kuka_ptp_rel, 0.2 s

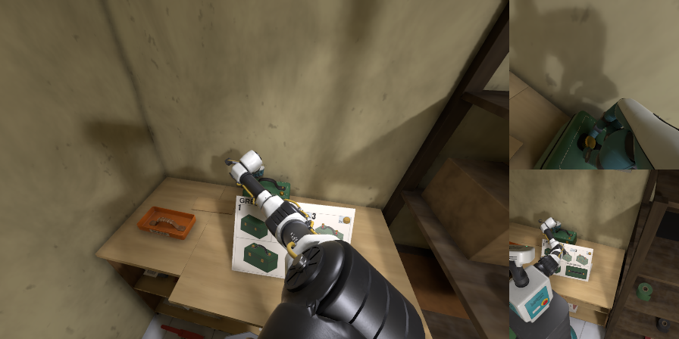R joints 29 40 55 8 -64 48, 475 -663 944, 0 1 -100, 44 -90 -1, 5, tips 14 32 125, 16 61 125, 6 44 67, -10 41 60, -21 39 54. Torso joints 451. Base. Head -54 37. Camera 42 -77 1568, 47 -65 -60, -81 -58 0

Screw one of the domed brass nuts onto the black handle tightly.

PTP_REL {A1 7.29, A2 -3.41, A3 -9.88, A4 -10.06, A5 -3.77, A6 12.57}
GRIP(0.0)
SET_thumb({thumb_x -0.1, thumb_y 3.6, thumb_z -0.9})
SET_index({index_x 0.1, index_y -2.7, index_z 0.0})
SET_middle({middle_x 0.0, middle_y 0.1, middle_z -1.7})
SET_ring({ring_x 0.3, ring_y 0.1, ring_z -1.5})
SET_little({little_x -0.1, little_y 1.0, little_z -1.0})
